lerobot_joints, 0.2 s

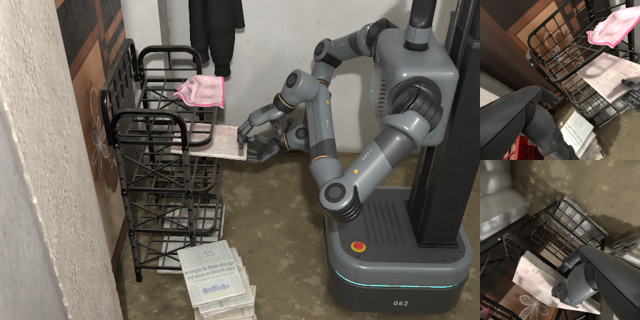R joints 36 54 -93 104 -40 -69 -58, 539 -161 460, 96 0 29, 29 -1 -96, 9, tips 16 33 123, 25 58 125, 6 59 124, -14 59 121. L joints 39 42 -50 138 25 -106 74, 466 56 626, 0 0 -100, -100 0 0, 96, tips 17 13 122, 29 -106 123, 6 -107 125, -18 -107 121. Torso joints 281. Camera 468 1401 1544, 4 -80 -59, -100 -4 -1
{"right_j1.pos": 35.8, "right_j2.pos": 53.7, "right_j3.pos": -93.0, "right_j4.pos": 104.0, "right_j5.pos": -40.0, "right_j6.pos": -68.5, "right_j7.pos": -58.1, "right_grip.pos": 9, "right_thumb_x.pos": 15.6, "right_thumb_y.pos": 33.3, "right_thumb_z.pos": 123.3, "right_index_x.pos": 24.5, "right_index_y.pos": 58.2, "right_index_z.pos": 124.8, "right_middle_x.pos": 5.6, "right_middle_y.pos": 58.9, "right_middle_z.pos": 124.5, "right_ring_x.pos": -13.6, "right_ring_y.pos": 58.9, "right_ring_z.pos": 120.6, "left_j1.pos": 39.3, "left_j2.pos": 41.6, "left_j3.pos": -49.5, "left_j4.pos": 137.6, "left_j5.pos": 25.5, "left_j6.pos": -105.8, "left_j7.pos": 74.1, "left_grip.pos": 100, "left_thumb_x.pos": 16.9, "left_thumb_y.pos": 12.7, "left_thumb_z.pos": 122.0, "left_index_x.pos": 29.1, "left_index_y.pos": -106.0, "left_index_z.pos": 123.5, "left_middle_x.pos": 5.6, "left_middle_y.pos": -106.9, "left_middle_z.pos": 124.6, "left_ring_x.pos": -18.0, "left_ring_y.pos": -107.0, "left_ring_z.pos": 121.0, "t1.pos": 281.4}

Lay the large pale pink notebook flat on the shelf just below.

{"right_j1.pos": 38.0, "right_j2.pos": 50.9, "right_j3.pos": -91.3, "right_j4.pos": 97.2, "right_j5.pos": -38.5, "right_j6.pos": -64.1, "right_j7.pos": -57.1, "right_grip.pos": 0, "right_thumb_x.pos": 21.6, "right_thumb_y.pos": 70.3, "right_thumb_z.pos": 104.3, "right_index_x.pos": 22.6, "right_index_y.pos": 37.0, "right_index_z.pos": 115.6, "right_middle_x.pos": 5.6, "right_middle_y.pos": 51.4, "right_middle_z.pos": 122.1, "right_ring_x.pos": -13.5, "right_ring_y.pos": 56.5, "right_ring_z.pos": 119.8, "left_j1.pos": 39.3, "left_j2.pos": 41.7, "left_j3.pos": -49.6, "left_j4.pos": 137.6, "left_j5.pos": 25.4, "left_j6.pos": -105.8, "left_j7.pos": 74.1, "left_grip.pos": 100, "left_thumb_x.pos": 16.9, "left_thumb_y.pos": 12.7, "left_thumb_z.pos": 122.0, "left_index_x.pos": 29.1, "left_index_y.pos": -106.0, "left_index_z.pos": 123.5, "left_middle_x.pos": 5.6, "left_middle_y.pos": -106.9, "left_middle_z.pos": 124.6, "left_ring_x.pos": -18.0, "left_ring_y.pos": -107.0, "left_ring_z.pos": 121.0, "t1.pos": 281.6}
